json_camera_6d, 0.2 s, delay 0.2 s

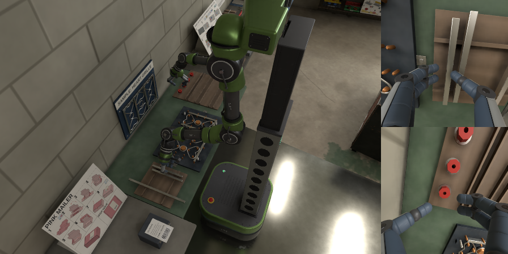R -79 -287 1999, 10 64 76, 99 -4 -10, 42, tips 0 -30 129, 12 29 131, -12 29 131. L -127 229 1606, 4 64 76, -42 71 -57, 22, tips 0 20 145, 12 -19 147, -12 -18 146. Base. Camera 2211, -4 -65 -76
{"right": {"position": [-0.079, -0.287, 1.999], "rotation": [0.033, -0.764, 0.645, 0.995, -0.039, -0.097], "gripper": 0.042, "thumb": [0.000, -0.030, 0.129], "index": [0.012, 0.029, 0.131], "middle": [-0.012, 0.029, 0.131]}, "left": {"position": [-0.127, 0.229, 1.606], "rotation": [0.909, 0.298, -0.293, -0.416, 0.705, -0.574], "gripper": 0.022, "thumb": [0.000, 0.020, 0.145], "index": [0.012, -0.019, 0.147], "middle": [-0.012, -0.018, 0.146]}, "base": [0.000, 0.000, 0.000]}

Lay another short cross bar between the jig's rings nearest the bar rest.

{"right": {"position": [-0.079, -0.287, 1.999], "rotation": [0.033, -0.764, 0.645, 0.994, -0.039, -0.097], "gripper": 0.042, "thumb": [0.000, -0.030, 0.129], "index": [0.012, 0.029, 0.131], "middle": [-0.012, 0.029, 0.131]}, "left": {"position": [-0.125, 0.226, 1.610], "rotation": [0.909, 0.298, -0.292, -0.416, 0.706, -0.573], "gripper": 0.022, "thumb": [0.000, 0.020, 0.146], "index": [0.012, -0.019, 0.146], "middle": [-0.012, -0.018, 0.146]}, "base": [0.000, 0.000, 0.000]}
